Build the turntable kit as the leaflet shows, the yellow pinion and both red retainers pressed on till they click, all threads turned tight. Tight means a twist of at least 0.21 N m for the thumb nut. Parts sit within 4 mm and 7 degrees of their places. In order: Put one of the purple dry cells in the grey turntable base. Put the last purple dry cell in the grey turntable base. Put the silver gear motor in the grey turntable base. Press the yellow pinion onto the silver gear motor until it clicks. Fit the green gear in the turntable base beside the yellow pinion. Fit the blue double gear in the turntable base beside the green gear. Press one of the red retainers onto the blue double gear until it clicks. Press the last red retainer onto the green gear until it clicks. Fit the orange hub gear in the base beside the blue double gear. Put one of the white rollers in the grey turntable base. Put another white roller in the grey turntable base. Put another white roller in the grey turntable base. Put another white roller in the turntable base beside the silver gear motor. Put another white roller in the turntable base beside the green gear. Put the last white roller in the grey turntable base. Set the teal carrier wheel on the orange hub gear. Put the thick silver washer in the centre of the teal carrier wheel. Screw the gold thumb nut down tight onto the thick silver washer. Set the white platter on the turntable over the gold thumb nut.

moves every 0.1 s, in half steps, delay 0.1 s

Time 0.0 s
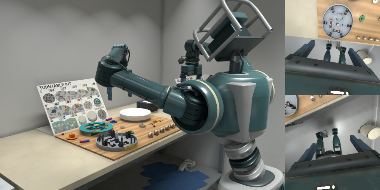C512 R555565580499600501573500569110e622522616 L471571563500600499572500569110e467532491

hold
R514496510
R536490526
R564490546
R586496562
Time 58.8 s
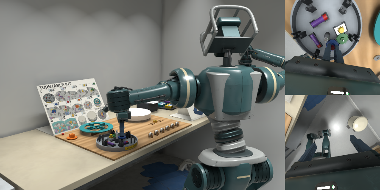C512 R646572650500600500597500524110e712542622 L471624584500600500482500598012e473561510

L500514500
L500504500
L500502500
hold
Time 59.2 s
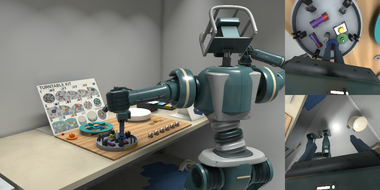C512 R646572650500600500597500524110e712542622 L471624584500600500482500598012e473561510

hold
hold
L500500500500500500509
L500498500
L500490500
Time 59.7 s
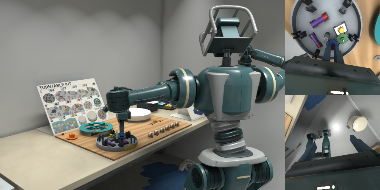C512 R646571650500600500597500524110e712542622 L471624584500600500482500598012e473561510

L500484500500500500509
L500486500500500500509
hold
L500496500
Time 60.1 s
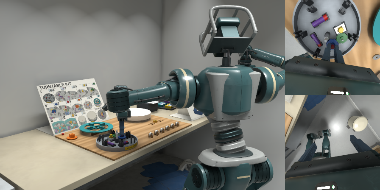C512 R646571650500600500597500524110e712542622 L471622584500600500482501598013e473561510

hold
L500498500500500500510
L500498500500500500505
L500496500
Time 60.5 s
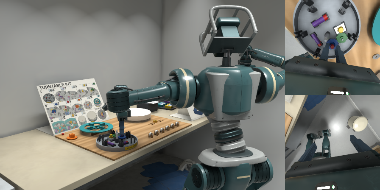C512 R646571650500600500597500524110e712542622 L471621584501600500482500598022e473561510

L496474501e501510497
L487452504501500502506
L448448515499500504500
L408458527498500507500
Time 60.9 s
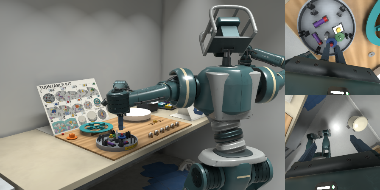C512 R646572650500600500597500524110e712542622 L466613585499600500482500598024e472562511

L383472535498500507500
L375486537499500509500e471494552
L373496538499500509500e471496558
L373502538497500511500
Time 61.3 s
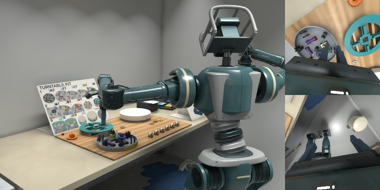C512 R646572650500600500597500524110e712542622 L444609592495600499482500598024e467560519

L372508539497500511500
L371516537499500511500
L373526536499500511500
L377534535497500511500
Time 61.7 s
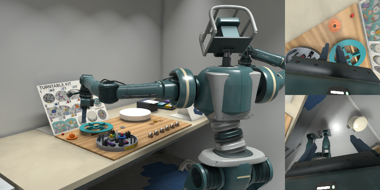C512 R646571650500600500597500524110e712542622 L413612600488599497482501598024e460557538

L391542532497502511500
L400550529499502509500
L419556523499500509500
L442560517
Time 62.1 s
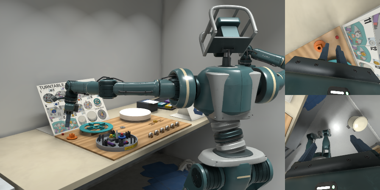C512 R646571650500600500597500524110e712542622 L392622606483598496482501598024e458559560

L467546509500500506500
L484522503
hold
hold
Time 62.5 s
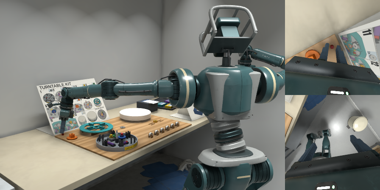C512 R646571650500600500597500524110e712542622 L388628607480598496482501598024e459562567

L500502500
L499512498
L497522499
L498520501
L501512502
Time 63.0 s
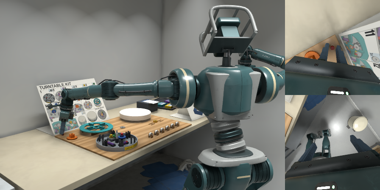C512 R646572650500600500597500524110e712542622 L387631607480598496482501598024e459563568

L500504500
hold
hold
L500500500500500500476
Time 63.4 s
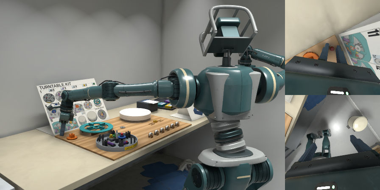C512 R646572650500600500597500524110e712542622 L387632607480598496482500598024e459563568

hold
hold
hold
hold
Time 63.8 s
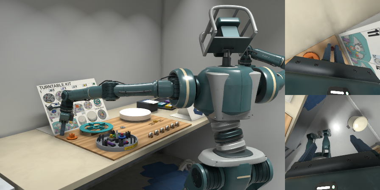C512 R646572650500600500597500524110e712542622 L387632607480598496482500598012e459563568

hold
L511476496e493476473
L527452493500498500500e491466442
L552452485500496500500e491476417
L570462481500496500500
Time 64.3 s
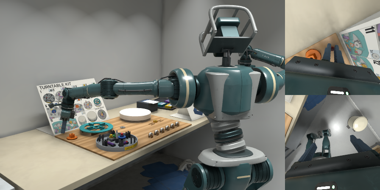C512 R646571650500600500597500524110e712542622 L390627606480598496482501598012e458559562

L583468479500494500500
L601472475499492498500
L614480470499492498500
L620486468499492498500
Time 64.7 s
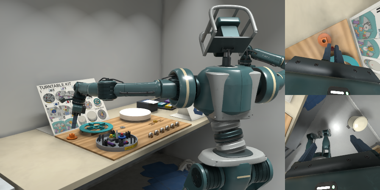C512 R646572650500600500597500524110e712542622 L411619601479598494477501597012e460558537

L622490468499492498500
L624494467501492497500
L624500467499492498500
L622504468499492498500e520504458
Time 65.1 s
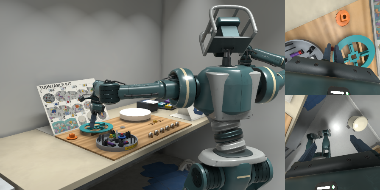C512 R646572650500600500597500524110e712542622 L433617596479598494472500596012e463557526

L614508470499492498500e516506467
L593510475499494496500e513504481
L566510482499496496500
L533510491
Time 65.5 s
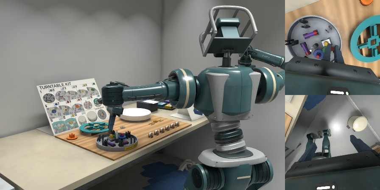C512 R646571650500600500597500524110e712542622 L459618589480598493467500594012e467558519

hold
hold
L500500500
hold
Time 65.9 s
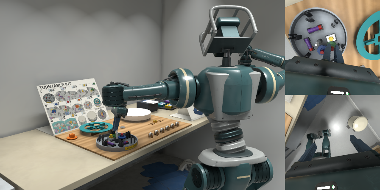C512 R646572650500600500597500524110e712542622 L461619589481598492466501594012e467558518

L500506500
L500514500500498500500
L500516500
L500514500
hold
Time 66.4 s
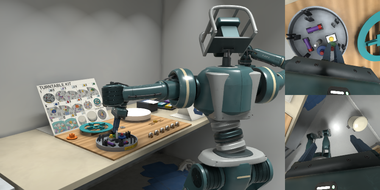C512 R646572650500600500597500524110e712542622 L461622589481598492465501594012e467558519

hold
hold
L500510500
L500518500
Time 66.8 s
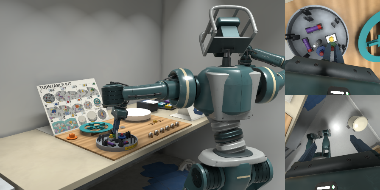C512 R646572650500600500597500524110e712542622 L461622589481598492465501594012e467557519

L500522500
L501528502
hold
hold
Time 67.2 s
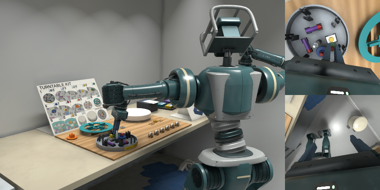C512 R646572649500600500597500524110e712542622 L461623589479598492465500594012e467557520

L500516500
L500506500
L502504499
hold
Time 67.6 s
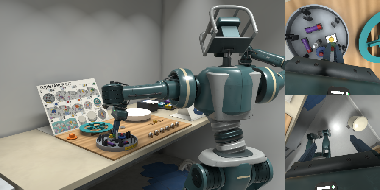C512 R646572650500600500597500524110e712542622 L461623589481598492465501594012e467557519

hold
hold
L501500502500502500509
L501498502
L501492502500500500509
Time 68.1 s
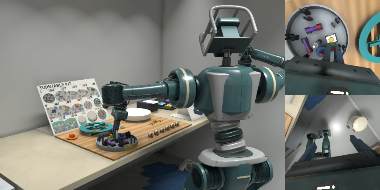C512 R646571650500600500597500524110e712542622 L461623589480598492466501594012e467557519

L500484500500500500509
L500484500500500500509
hold
hold
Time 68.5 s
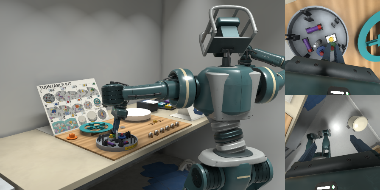C512 R646571650500600500597500524110e712542622 L461621589480598492466501594013e467557519

hold
L502498499500500500510
L502498499500500500505
L498498501
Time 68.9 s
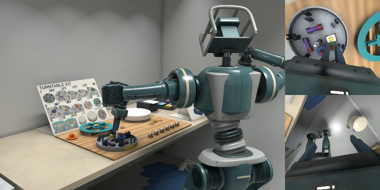C512 R646571650500600500597500524110e712542622 L461621589480598492466501594022e467557519

L486480503501496497500
L468462504503492495515
L433458508502488493500e501510502
L401468512504484492500
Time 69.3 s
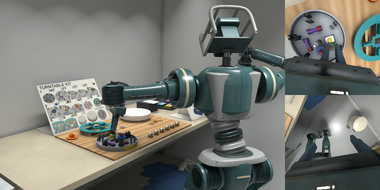C512 R646572650500600500597500524110e712542622 L456616589483598492462501592027e467558519

L385482515505482490500
L382494514505480490500
L380504514505480490500
L380516514506480492500
